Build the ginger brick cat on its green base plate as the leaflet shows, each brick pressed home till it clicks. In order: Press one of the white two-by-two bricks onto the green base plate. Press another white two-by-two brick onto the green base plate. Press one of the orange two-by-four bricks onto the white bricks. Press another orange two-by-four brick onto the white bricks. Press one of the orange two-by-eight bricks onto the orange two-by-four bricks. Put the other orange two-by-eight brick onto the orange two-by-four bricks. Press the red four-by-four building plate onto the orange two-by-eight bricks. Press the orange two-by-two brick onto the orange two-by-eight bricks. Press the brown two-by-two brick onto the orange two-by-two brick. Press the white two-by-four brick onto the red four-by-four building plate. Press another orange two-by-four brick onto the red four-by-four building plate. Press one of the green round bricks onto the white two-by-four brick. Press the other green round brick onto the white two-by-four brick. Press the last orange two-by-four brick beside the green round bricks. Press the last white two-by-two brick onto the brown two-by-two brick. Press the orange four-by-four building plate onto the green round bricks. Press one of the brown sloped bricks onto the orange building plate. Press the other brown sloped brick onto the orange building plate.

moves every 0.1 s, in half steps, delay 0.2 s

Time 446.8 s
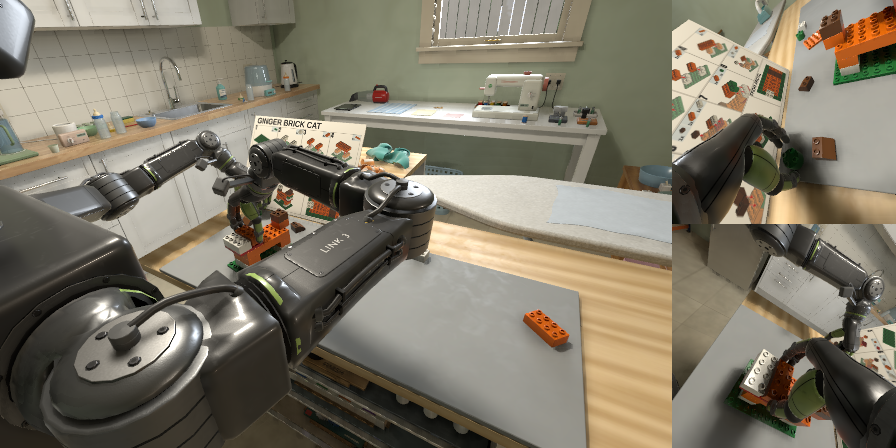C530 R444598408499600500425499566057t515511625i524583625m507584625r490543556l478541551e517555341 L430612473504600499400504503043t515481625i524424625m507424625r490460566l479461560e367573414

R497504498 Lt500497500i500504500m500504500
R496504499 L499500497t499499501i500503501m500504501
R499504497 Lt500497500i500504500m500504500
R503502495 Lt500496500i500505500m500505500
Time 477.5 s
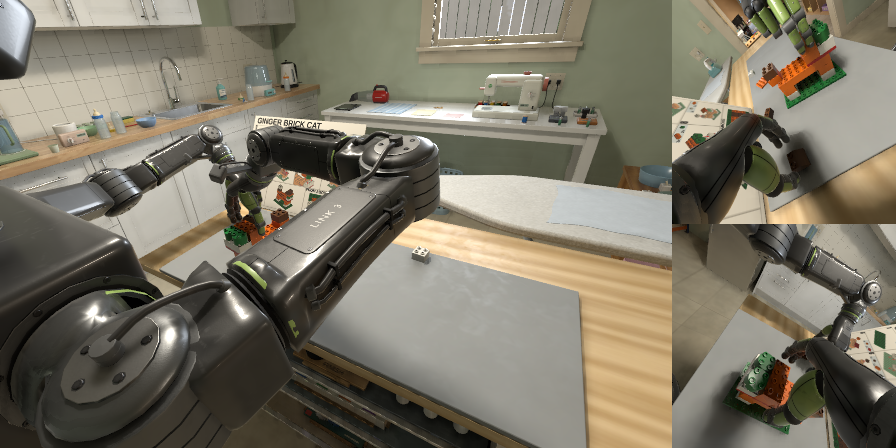C530 R445590408499600500426499567083t515499624i523596625m506597625r490541560l478540554e518539339 L427608460503600497415504552046t515484624i524423625m506423625r490460566l478461559e369571415

R586492496500538500500t500507500i500493500m500495500r500500502l500500502e536482455
R587504497500536500500t500513500i500487500m500488500e532488457
R587512497500536500500t500513500i500487500m500488500e530496460
R586516496501536498500t500510500i500495500m500489500e526498462
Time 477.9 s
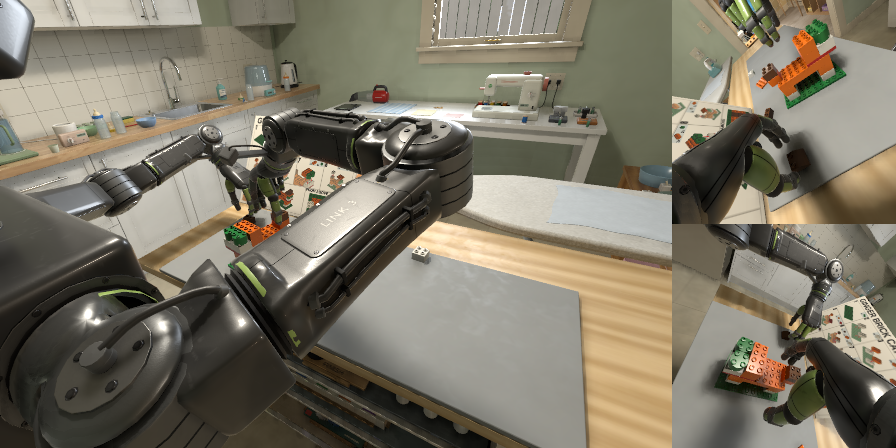C530 R460584408499600501445499583075t515502624i523592625m506592625r490540565l478539558e524534330 L427608460503600497415504552046t515484624i524423625m506423625r490460566l478461559e369571415

R586516496501536498500t500503500i500495500m500495500
R586520496500536500500t500503500m500497500
R584520497500534500500t500503500i500497500m500498499
R586520499500536500500t501514498i500493499m500492498r500500498l501500499
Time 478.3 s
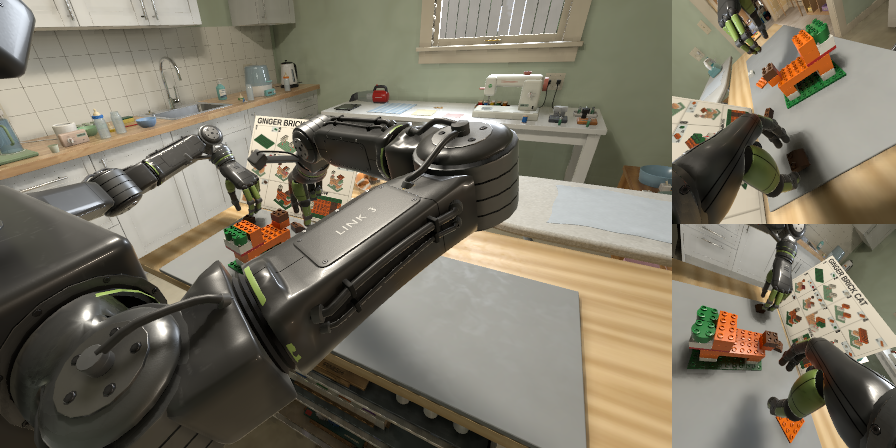C530 R479587408499600501470498595049t515515624i523580625m506578625r490540566l478539559e531533321 L427608460503600497415504552046t515484624i524423625m506423625r490460566l478461559e369571415

R586520496501536498500t500504500i500498500m500497500r499500500l501500500
R586522496499536497500t500498500i500501500m500501501r500500501l500500501e511504481
R583524496498536499500t499493501m500504501e509504484
R582522498500536500500e507506486
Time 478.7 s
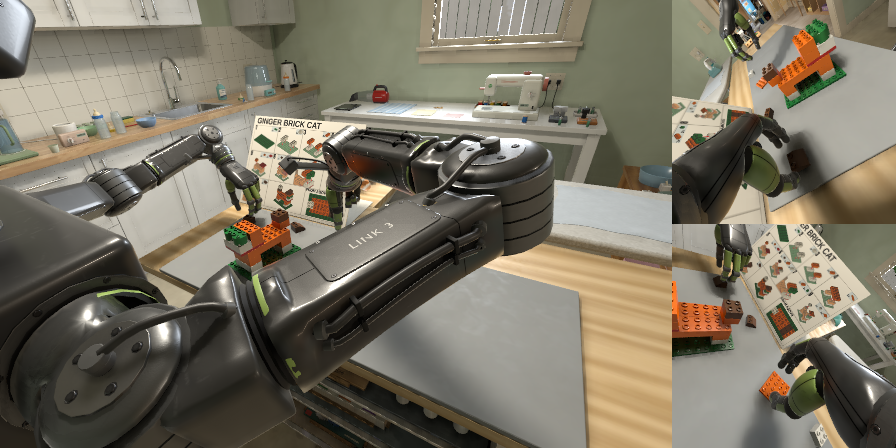C530 R498592408499600502497498600034t516524623i523574625m506573624r490540565l479539559e535535315 L427608460503600498415504552046t515484624i524423625m506423625r490460566l478461559e369571415

R584522497501536498500
R584520497501536498500
R584522497500536500500
R584524497501536498500
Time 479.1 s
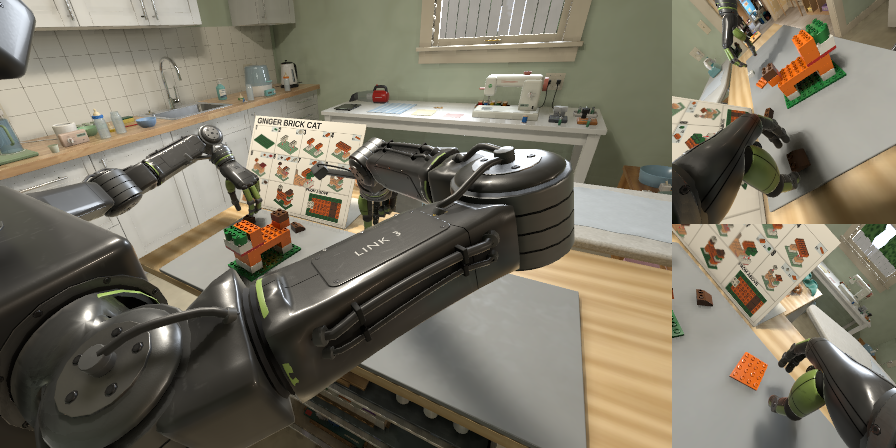C530 R517597407500600502524498597045t515517624i523577625m506577625r490540566l478539560e537537311 L427608460503600497415504552046t515484624i524423625m506423625r490460566l478461559e369571415

R580524497501536498500
R570524497501532498500
R557524498501526498500e496508512
R537522496500516500500
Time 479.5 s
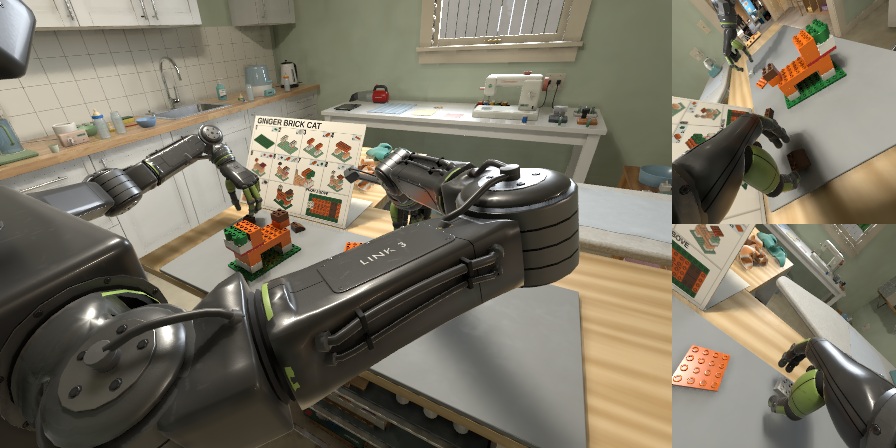C530 R536603407500600502550498586045t515517624i523577625m506577625r490540566l478539560e538540310 L427608460503600498415504552046t515484624i524423625m506423625r490460566l478461559e369571415

R517514497
R507510497
hold
hold
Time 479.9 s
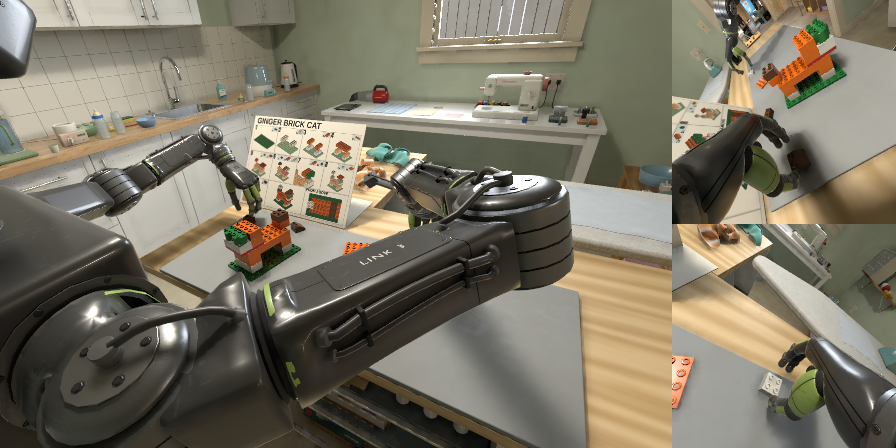C530 R545608407500600502561498579045t515517624i523577625m506577625r490540566l478539560e538542311 L427608460503600498415504552046t515484624i524423625m506423625r490460566l478461559e369571415

R498498499
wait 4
R499498497
hold
hold
R498510496
R499522494t500502500
R499526494t501509499i500497500m500497499r500500499l500500499
